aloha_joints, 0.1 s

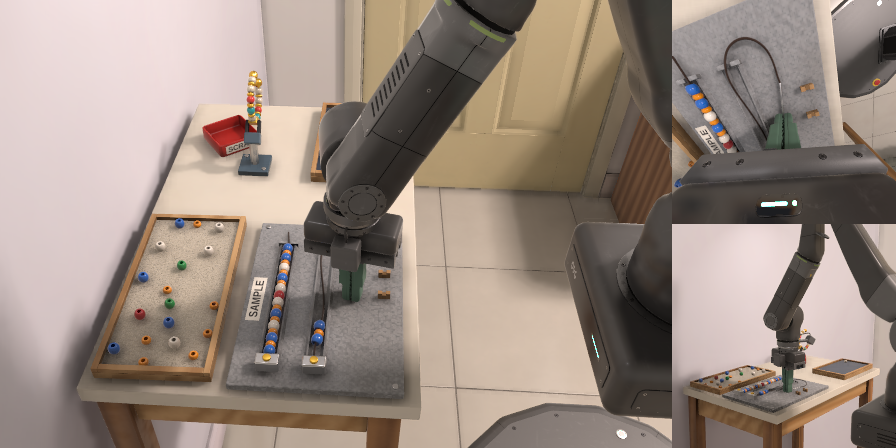R joints -7 45 106 0 29 109, 466 -13 12, 0 0 -100, -98 20 0, 1. Torso joints 485. Base. Camera 443 575 637, 6 -75 -66, -100 -7 0
[-0.128, 0.784, 1.848, 0.003, 0.511, 1.901, 0.01, 0.485, 0.000, 0.000, 0.000]

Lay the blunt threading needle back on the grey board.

[-0.127, 0.785, 1.848, 0.007, 0.506, 1.899, 0.15, 0.484, 0.000, 0.000, 0.000]
